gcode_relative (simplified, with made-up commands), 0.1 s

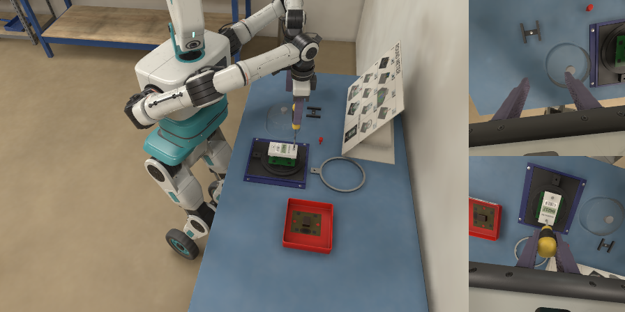R 464 44 239, 0 0 -100, -48 87 0, 29. L 320 270 181, 0 0 -100, 38 -92 0, 73. Base. Camera 829 -788 1057, -40 53 -75, 82 56 -5

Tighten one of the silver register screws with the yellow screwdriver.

T1 G91 G1 X0.0 Y0.0 Z0.0 A0.0 B0.0 C12.3 S0.0
